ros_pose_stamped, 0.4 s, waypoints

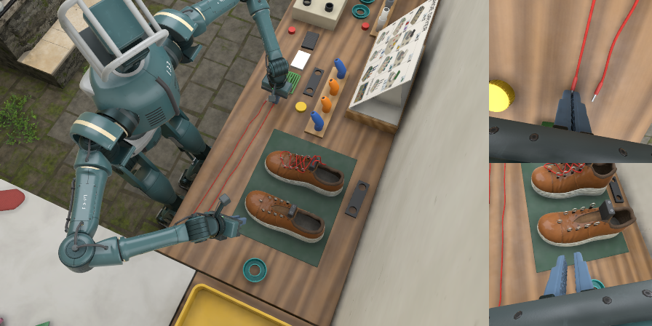R 477 -206 170, 31 55 -78, 93 -1 36, 13. L 364 352 7, 0 0 -100, -100 5 0, 2. Base. Camera 676 -530 1392, -20 38 -90, 90 43 -2
right_pose: {position: {x: 0.4771, y: -0.2061, z: 0.1701}, orientation: {x: -0.633, y: -0.699, z: -0.325, w: 0.072}}
right_gripper: {position: 0.0128}
left_pose: {position: {x: 0.3640, y: 0.3520, z: 0.0070}, orientation: {x: -0.689, y: 0.725, z: 0.001, w: 0.000}}
left_gripper: {position: 0.0020}
base: {forward: 0.0000, left: 0.0000, turn_left: 0.000}

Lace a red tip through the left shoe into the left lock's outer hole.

left_pose: {position: {x: 0.3644, y: 0.3511, z: 0.0260}, orientation: {x: -0.689, y: 0.725, z: 0.002, w: 0.000}}
left_gripper: {position: 0.0000}
base: {forward: -0.0003, left: 0.0001, turn_left: 0.000}
